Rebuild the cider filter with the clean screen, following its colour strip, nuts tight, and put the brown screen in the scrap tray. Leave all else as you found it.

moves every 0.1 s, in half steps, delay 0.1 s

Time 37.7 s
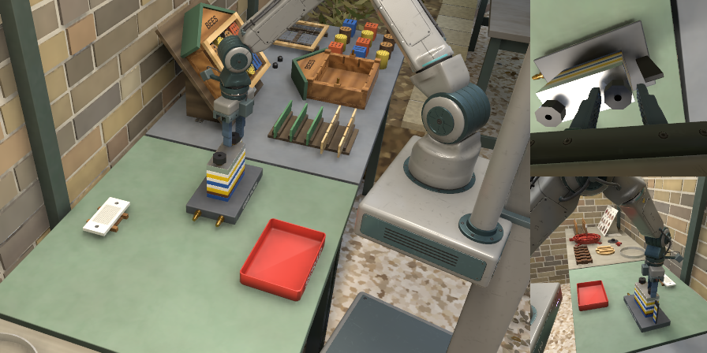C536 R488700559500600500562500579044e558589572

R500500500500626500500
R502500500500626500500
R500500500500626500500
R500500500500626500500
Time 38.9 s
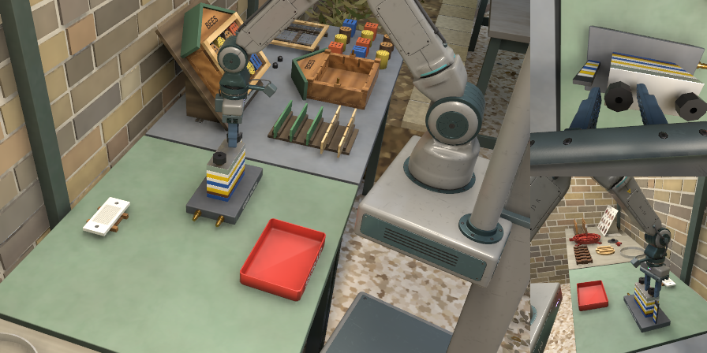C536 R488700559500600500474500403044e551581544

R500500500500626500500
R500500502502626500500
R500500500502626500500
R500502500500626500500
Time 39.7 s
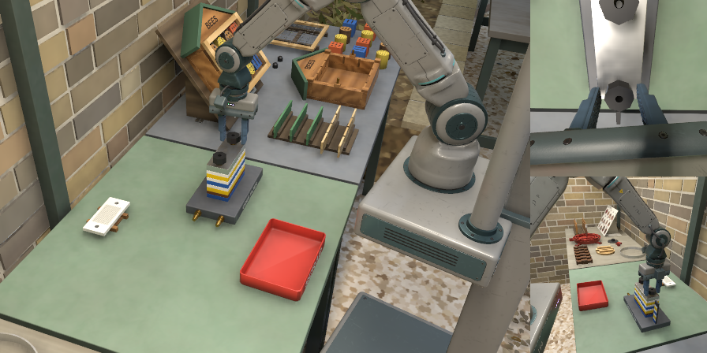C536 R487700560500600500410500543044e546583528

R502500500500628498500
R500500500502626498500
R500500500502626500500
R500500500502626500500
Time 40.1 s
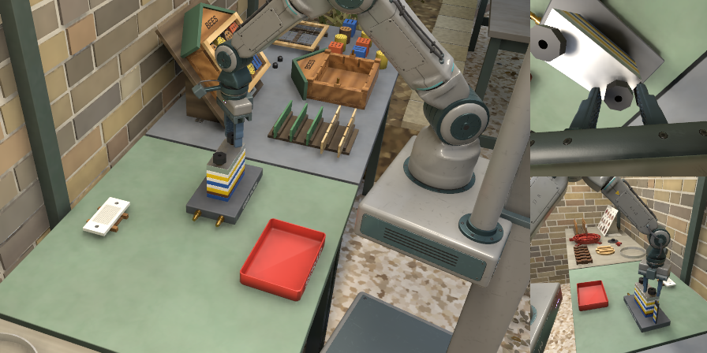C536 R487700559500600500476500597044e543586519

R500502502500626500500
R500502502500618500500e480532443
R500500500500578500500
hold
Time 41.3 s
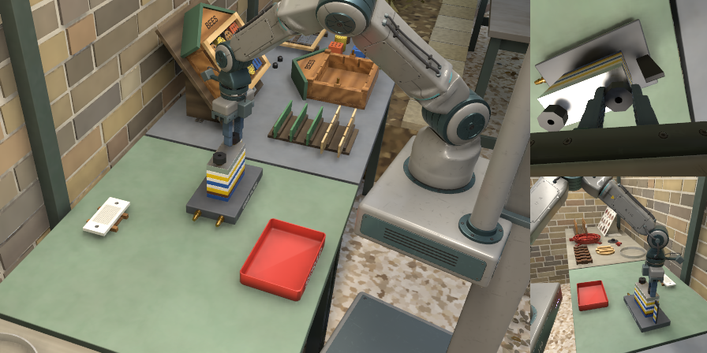C536 R487700559500600500546500589031e541590512

R502498502500374500490
R502498502500372500500
R502498502500372500500
R502498502498372500500
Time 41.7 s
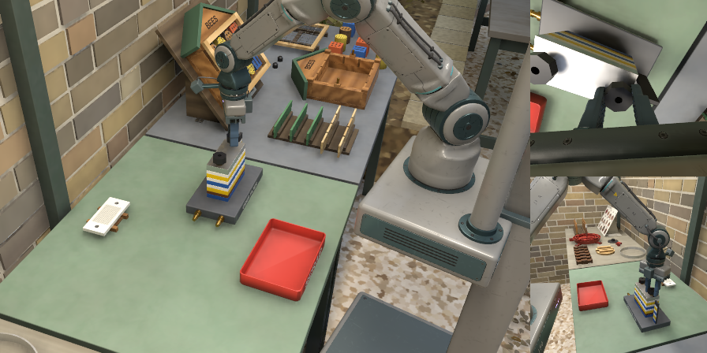C536 R487700559500600500474500597031e543586518

R502498500498372500500
R502498500498372500500
R502498500498372500500
R502498500498372500500
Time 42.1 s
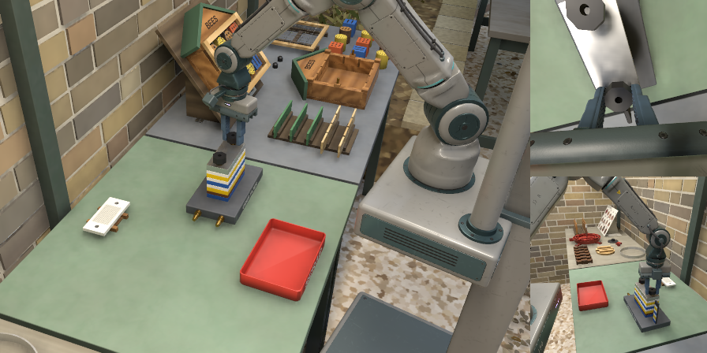C536 R487700559500600501409500541031e546584527

R502498500498372500500
R502496500498372500500
R502496500498372500500
R502496500498372498500
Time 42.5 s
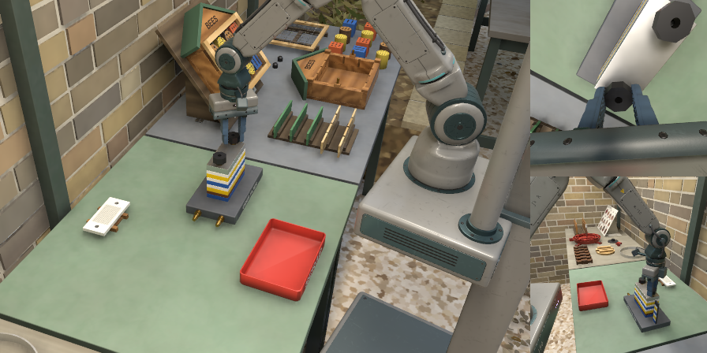C536 R487700559500600501416500446031e549582537

R502496500498372498500
R502496500498372498500
R502496500498372498500
R502496500498372498500e510502535
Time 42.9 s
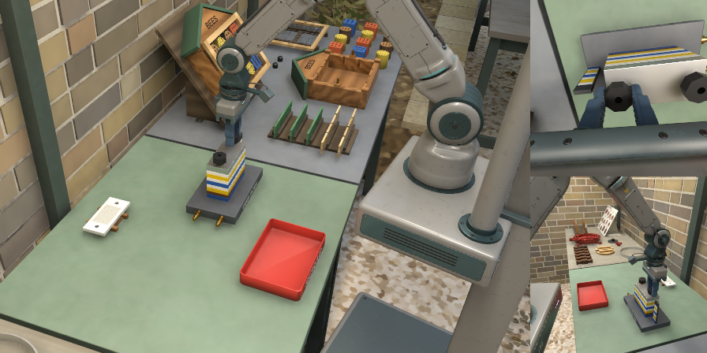C536 R487700559499600501477501403031e551581543

R502496500500372498500
R502496500500372498500
R502496500500372498500
R502496500500372498500
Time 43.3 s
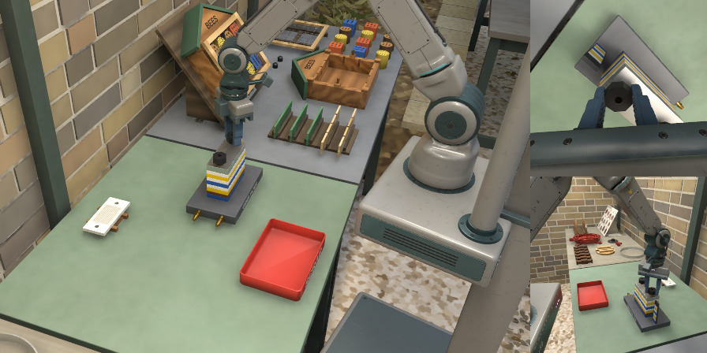C536 R487700559499600500570501428031e553582552

R502494500500374498500
R502494500500374500500
R502494500502372500500
R502494500502372500500
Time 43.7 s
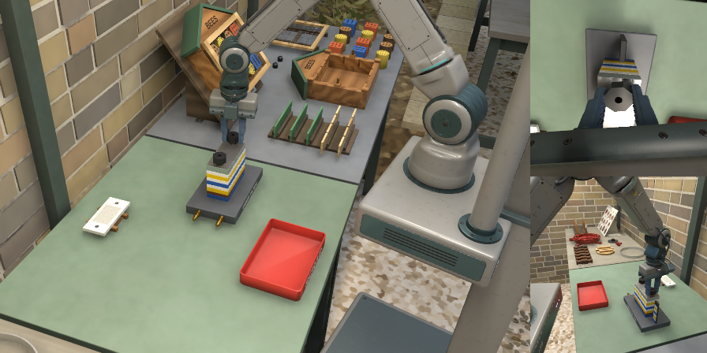C536 R487700559500600500600500508031e555584561

R502494500502372500500
R502494500502372500500
R502494500500372500500
R502494500500400500500
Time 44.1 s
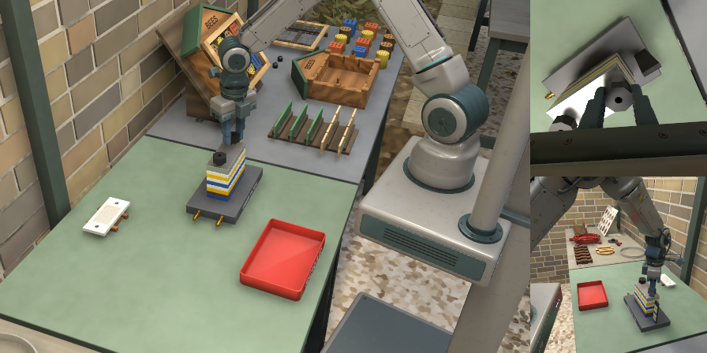C536 R488700559500600500566500575031e557587568

R502494500500446500500
hold
hold
hold
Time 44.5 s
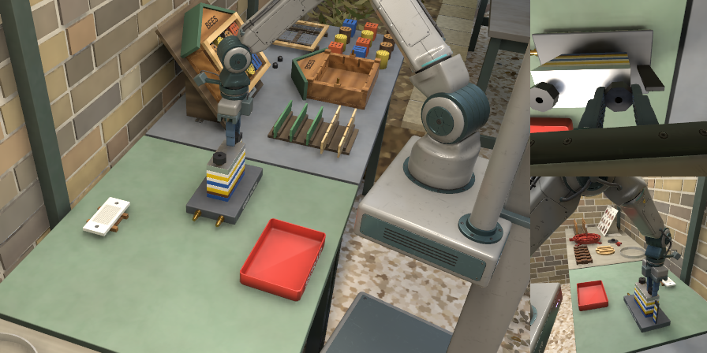C536 R488700559500600500525500597031e558589572

R502494500500506500513
R502494500500520500500
R502498500500558500500
R500502500500600500500
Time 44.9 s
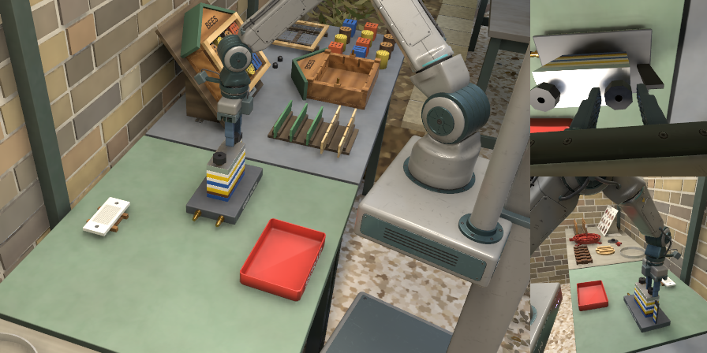C536 R488699559500600500530500595044e558589572

R500502500500624500500
R502500500500628500500
R502500500500628498500
R500500500500628498500
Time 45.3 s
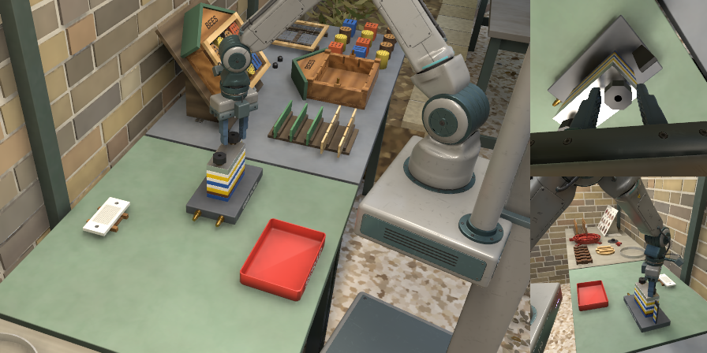C536 R488700559500600500588500548044e556585564

R500500500500628500500
R500500502502628500500
R500500500500628500500
R500500500500628500500
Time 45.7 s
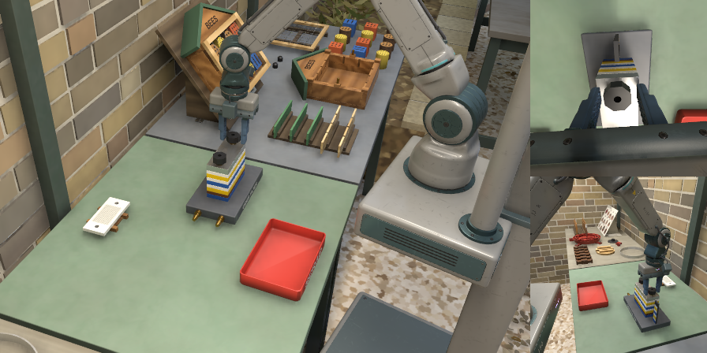C536 R488700559500600500593500462044e554583555

R500500500500628500500
R500500500500628498500
R500500500500628498500
R500500500500628500500
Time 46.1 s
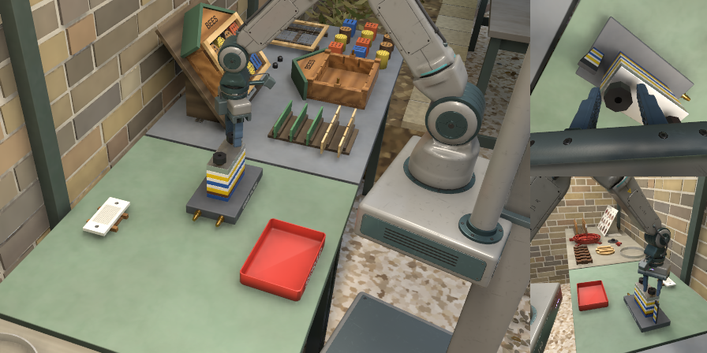C536 R488700559500600500518500402044e551582545

R500500500500628500500
R500500500500628500500
R500500502500630498500
R500500500500630498500
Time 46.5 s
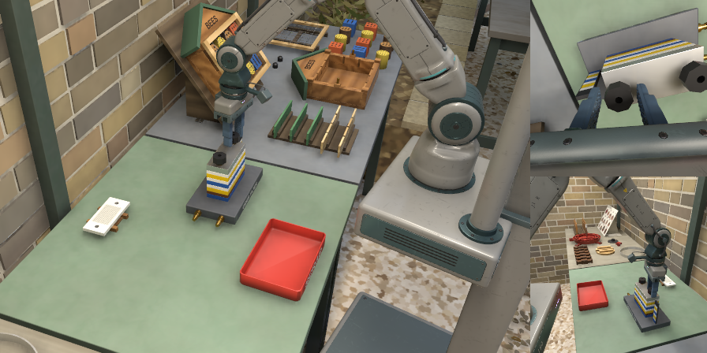C536 R487700559500600500435500424044e549582537

R500500500502628500500
R500500500502628500500
R500500500500628500500
R500500502500628500500
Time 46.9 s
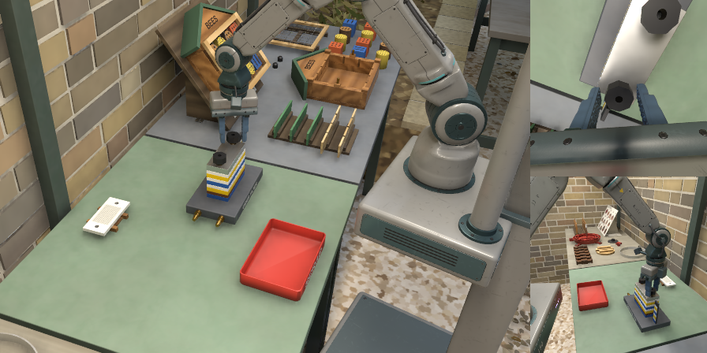C536 R487699559500600500400500503044e547583529

R500500502500628500500
R500500500502628500500
R500502500500628498500
R500502500500628498500
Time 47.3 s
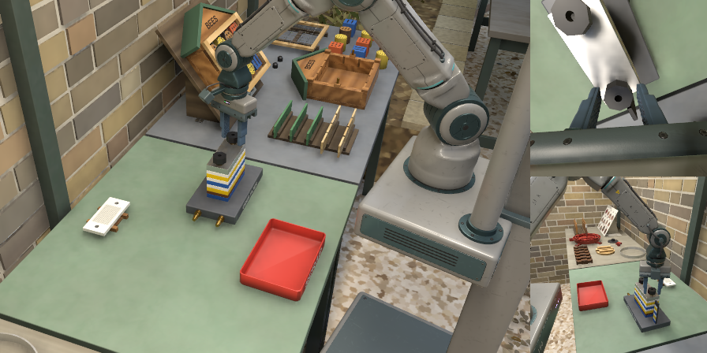C536 R487699560500600500431500572044e545584523

R500500502502628500500
R500500500502620500500
R500500500500580500500
R500500500500534500500
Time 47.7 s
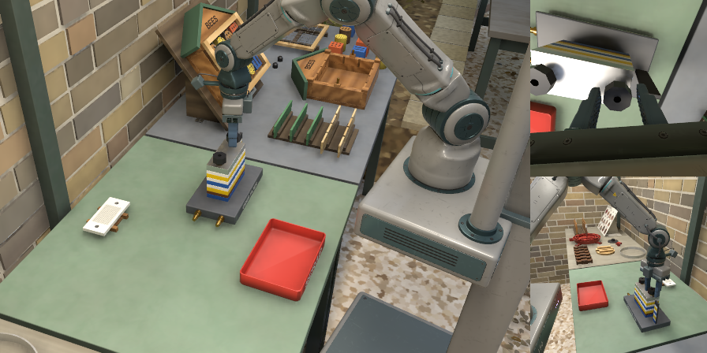C536 R487699559500600500511500599044e542588514

hold
R502500500
hold
R500500502500496500460
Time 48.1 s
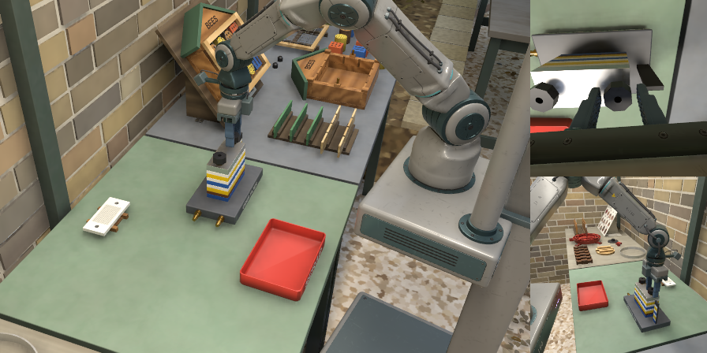C536 R487699559500600500526500597044e542589513

R500500500500490500460
R500500500500462500460
R500500502500420500490
R500500502500386500490
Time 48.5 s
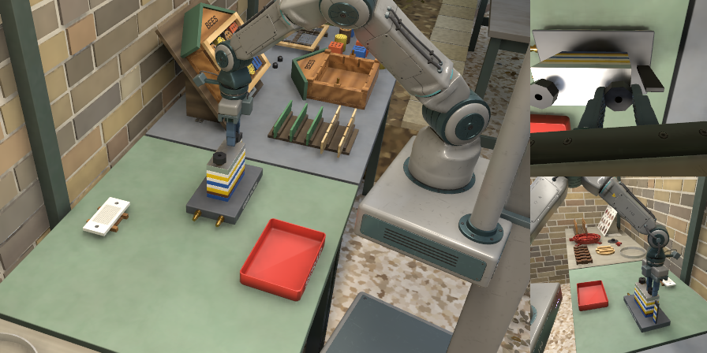C536 R487699559500600500516500599031e542588514

R500500502500374500490
R500500500498372500500
R502498500498372500500
R502498500498372500500
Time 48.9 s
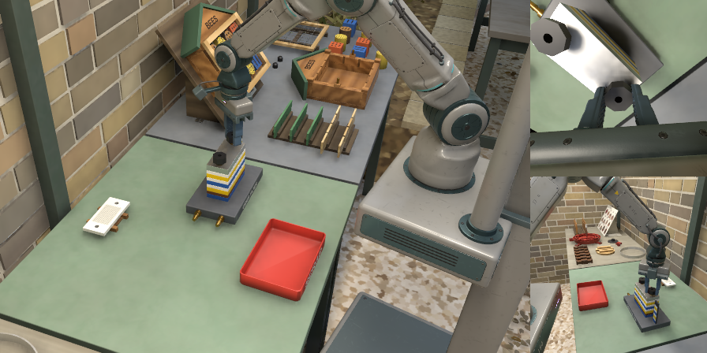C536 R487700559500600500430500572031e545584524

R502498500498372500500
R502498500498372500500
R502498500498372500500
R502498500498372500500
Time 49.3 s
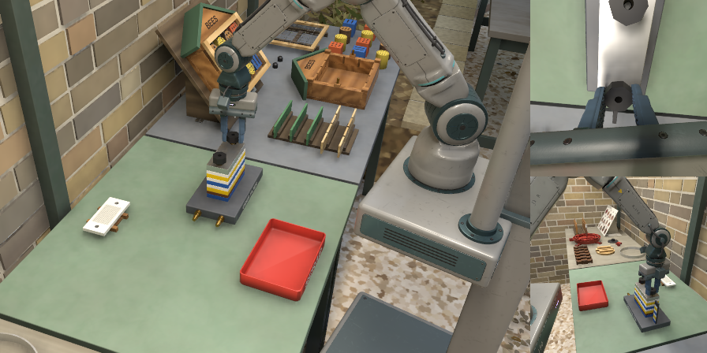C536 R487700559500600501400500491031e548582532

R502498500498372500500
R502498500498370498500
R502498500498370498500
R502498500498372498500
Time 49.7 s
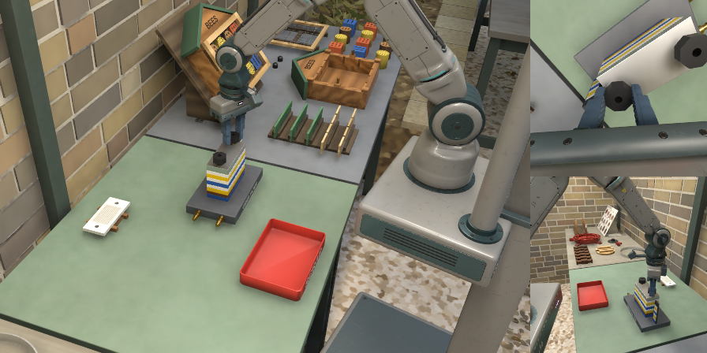C536 R487700559500600501445500417031e550581541

R504498499498372498500
R504496499498372498500
R504496499500372498500
R504496499500372498500
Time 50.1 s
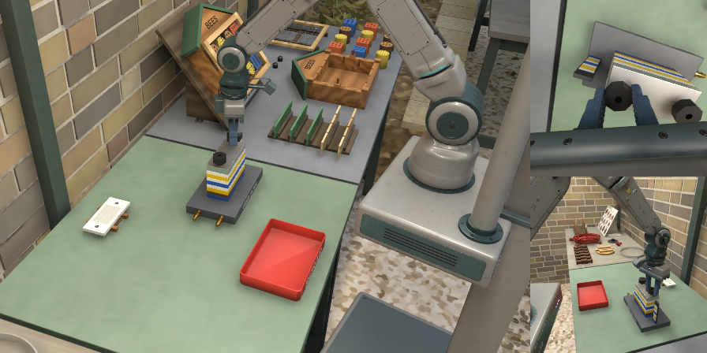C536 R487700559499600500519501402031e552581547

R504496499500372498500
R504496501500372498500
R502496502500372498500e510508535
R502496502500372500500
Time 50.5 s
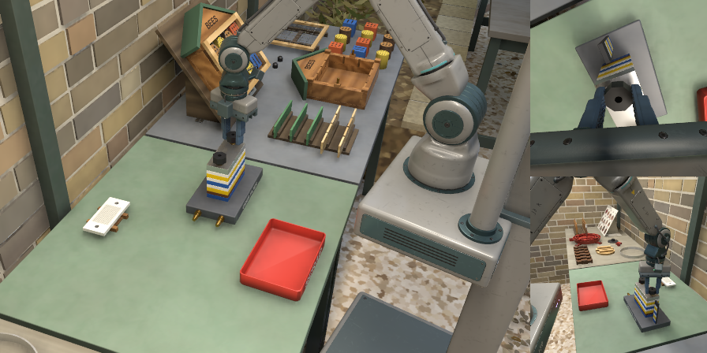C536 R487700559499600500588500452031e554583555

R502496502502372500500
R502496502502372500500
R502496500502372500500
R502494500502372500500
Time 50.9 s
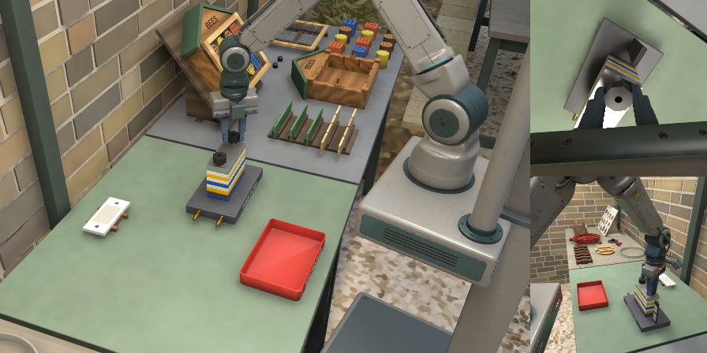C536 R487700559500600500592500538031e556585563

R502494500502372500500
R502496500500372500500
R502496500500372500500e514528554
R500492500498398500500e514530556
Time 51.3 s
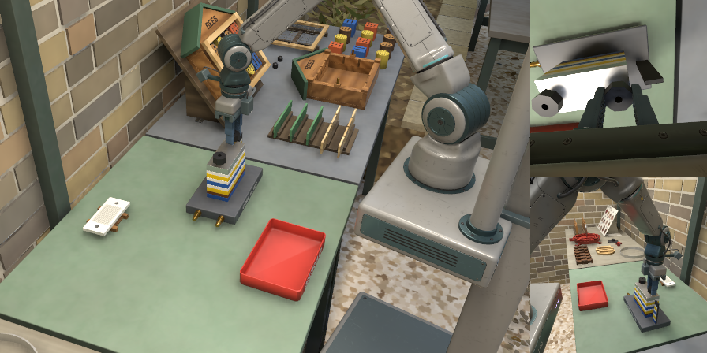C536 R488699559500600501529499596031e558589571

R500494500500446500500e510522537
hold
hold
R500500500500500500500
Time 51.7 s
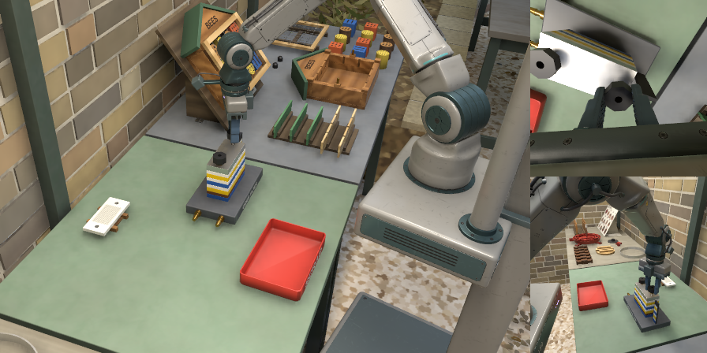C536 R488698559500600500483500599031e560593579

hold
hold
R500480498500502500500e507496505
R499462494500508500500e514494507
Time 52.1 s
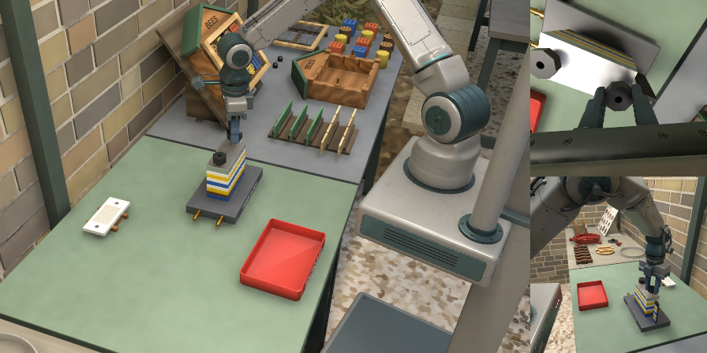C536 R488698559500600500483500599031e560593579

R493456479500524500500e507488494
R488468462500544500500
R478478435500570500500
R471486414500594500500e463474422
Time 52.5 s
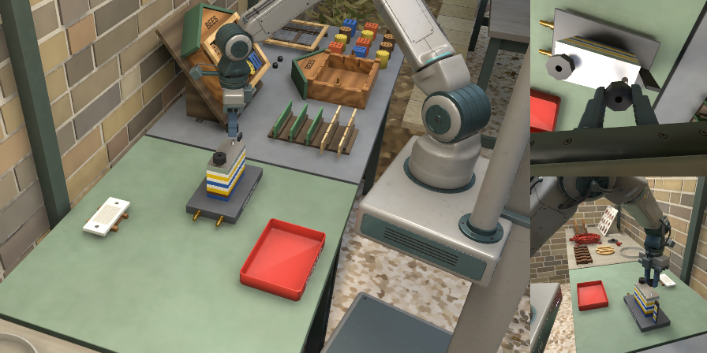C536 R486691554500600500504500600031e559590575

R467490397500610500500e455476405
R464498391500616500500e453484404
R465514395500620500500
R467530405498622500500
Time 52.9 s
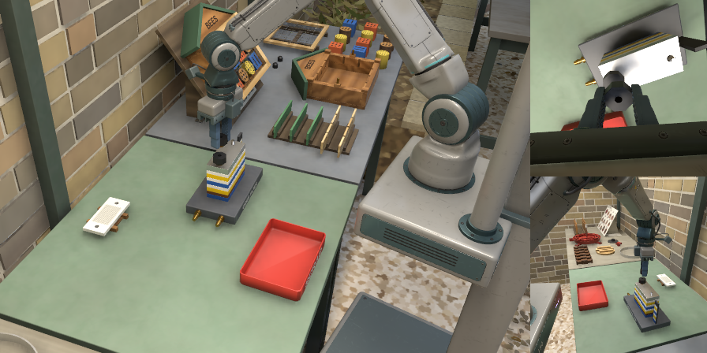C536 R480689536500600500564500577031e552586560

R471550414498622500500
R475564423500622500500
R479580431500622500500
R480592437500622500500
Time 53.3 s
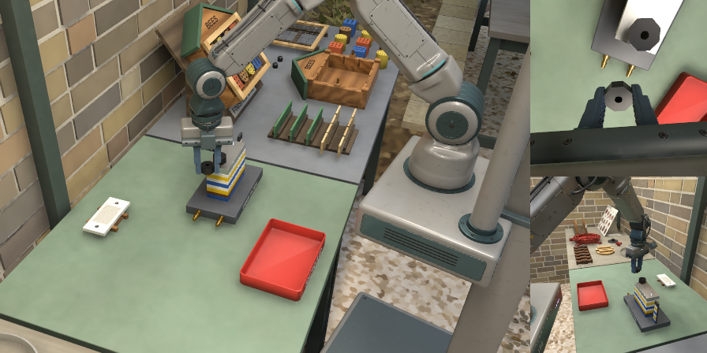C536 R474698519500600500600500504031e542590544

R482596445500620500500
R483594450500614500500
R487582458500596500500
R488568466500578500500
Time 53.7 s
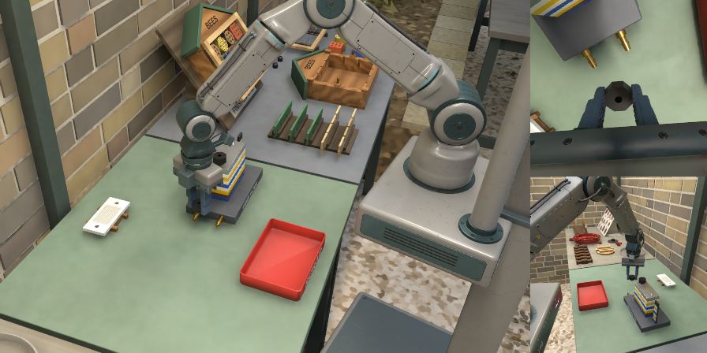C536 R470719506500600500564500423031e530602526

R493556477500554500500
R495552487500532502500
R499542494500514500500
R500530498
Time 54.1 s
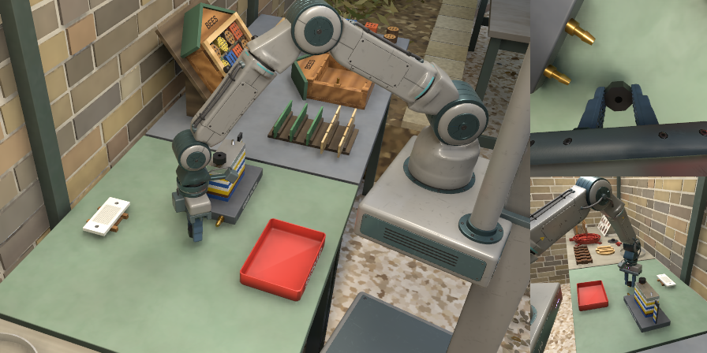C536 R468731502500600500535500406031e526609520

R500514500
hold
hold
R502502500500500500515
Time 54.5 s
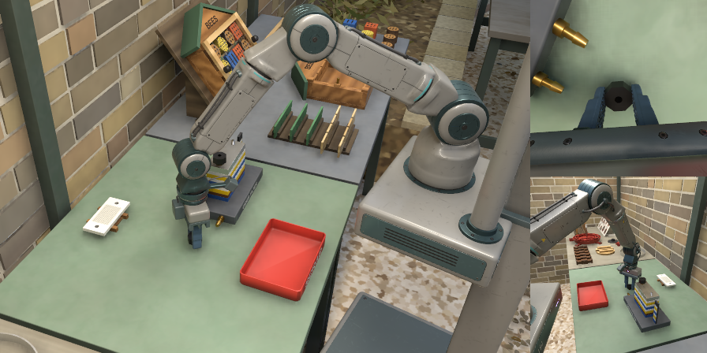C536 R468733501500600500534500406031e525610520

hold
hold
hold
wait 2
R500480500500504500500
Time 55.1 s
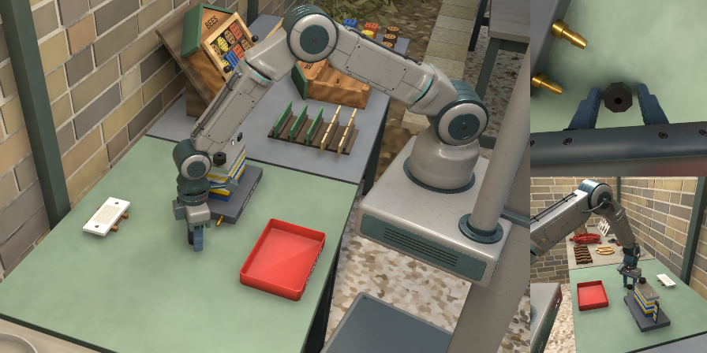C536 R468734501500600500534500406046e525610520

R500460502500512500500
R501448504500528500500
R501448506500546500500
R502440508502572500500
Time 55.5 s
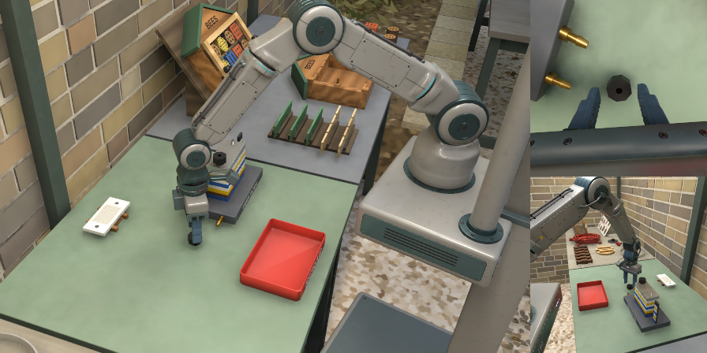C536 R468726502500600500522500402046e528606520

R504426509502592500500
R504412509500606500500
R504408511500612500500
R505410515500614498500
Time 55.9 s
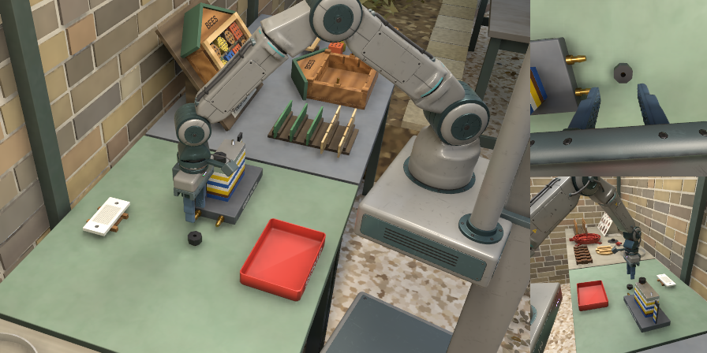C536 R469708504500600500450500414046e537594514

R505414515500614498500
R507420521500616500500
R510426527502616500500
R514436536502616500500
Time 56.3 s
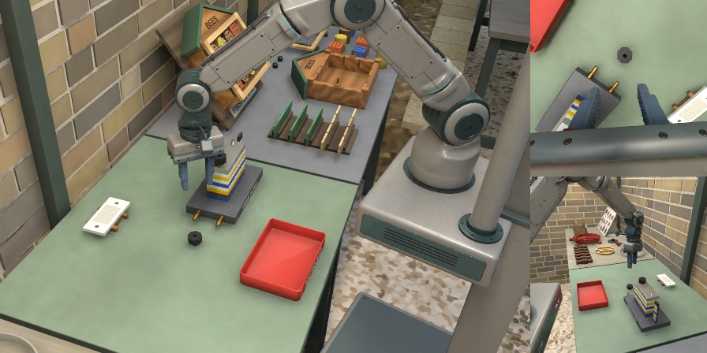C536 R470692508500600500403500476046e545586509

R514446544500614500500
R518462555500614500500
R523476567500614498500
R525490577500614498500
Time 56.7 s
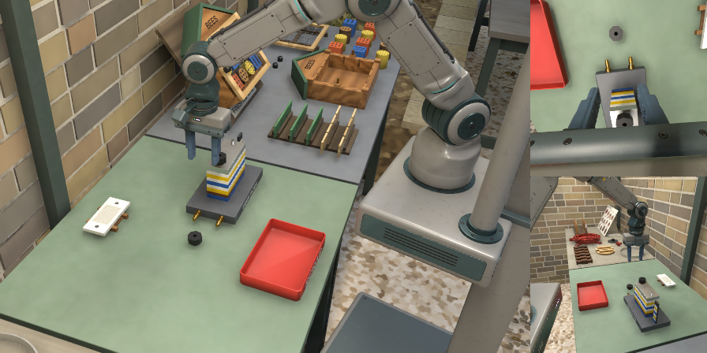C536 R473684516500600500410500544046e550582508

R526500582502612500500
R525508577502600500500
R522512563502586500500
R516520548500566500500
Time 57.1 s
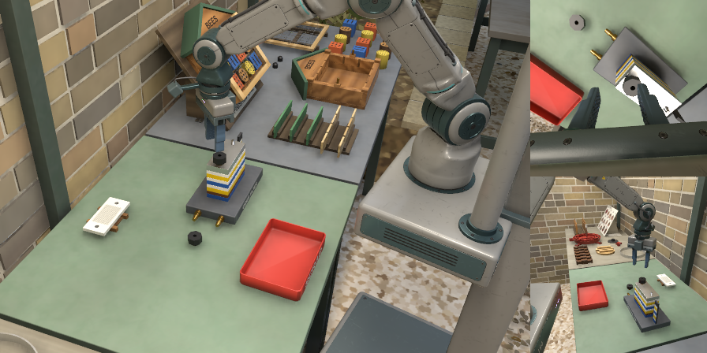C536 R478684532500600500463500593046e551581508

R511528532500548500500
R506534517500526500500
R504534507500512500500
R502524502
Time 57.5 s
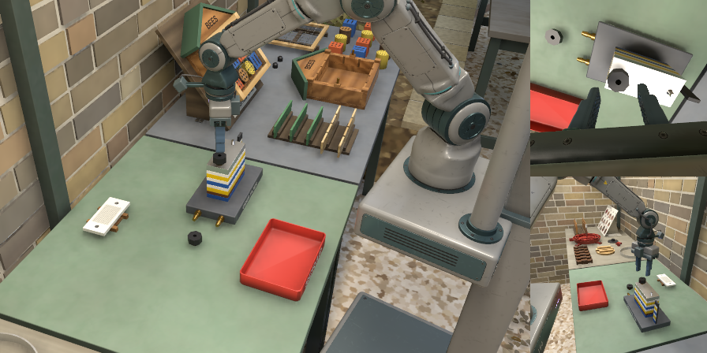C536 R480690538500600500492500600046e548583508

hold
hold
hold
R498520498
R498540498500498500500
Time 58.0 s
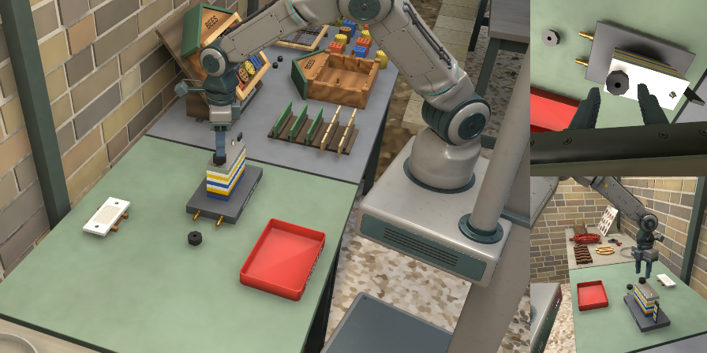C536 R480692538500600500492500600046e548584508

R500548500
R500536502
R502520500
R500508500500498500460
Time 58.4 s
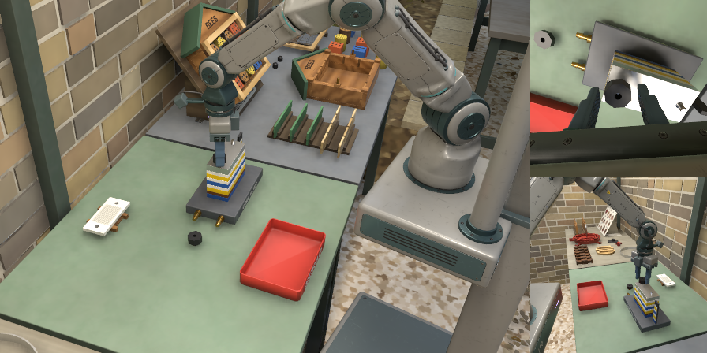C536 R480699537500600500491500600046e544587508

R500500500500494500460
R500498500500482500460
R500498500500444500500
R500498500500404500500
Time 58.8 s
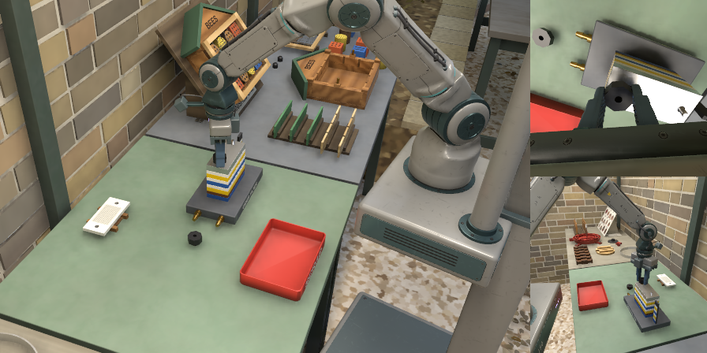C536 R480700537500600500486500599031e544588509

R500498500500380500500
R500498500500376500500
R500498500500376500500
R500498500498376500500
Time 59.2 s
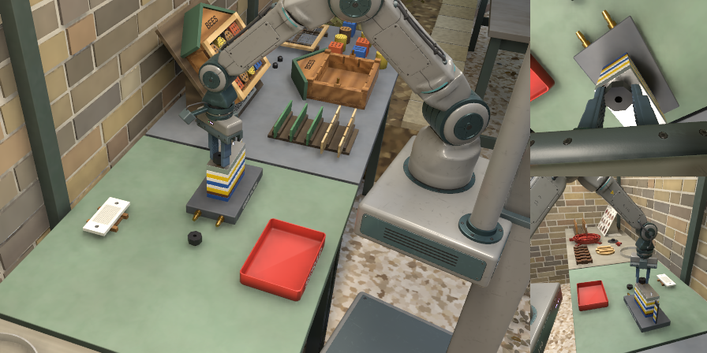C536 R480701537500600500423500564031e544585516

R500498500498374500500
R500498500498374500500
R502496500498376500500
R502496498498376500500
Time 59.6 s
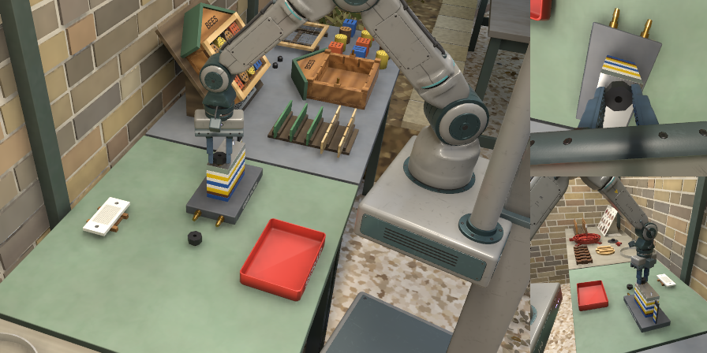C536 R480701537500600501401500483031e545584524

R502496498498376500500
R502496498498376500500
R502496500498376498500
R502496500498376498500
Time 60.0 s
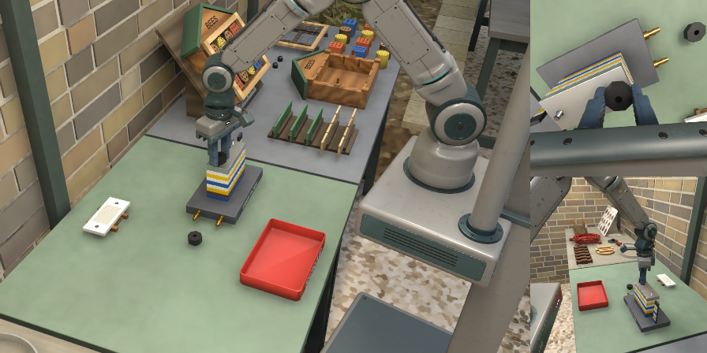C536 R480701537500600501457501410031e546583534

R502496500498376498500
R502496500498376498500
R502496500498376498500
R502496500500376498500
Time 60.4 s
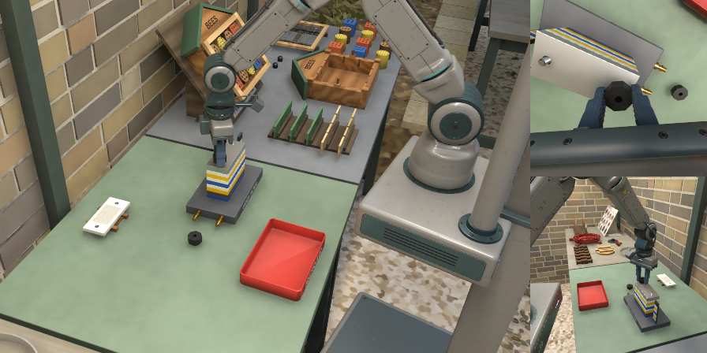C536 R480701537499600501531501405031e547584540

R502494500500376498500
R502494500500376498500
R502494500500376498500
R502494500500376498500
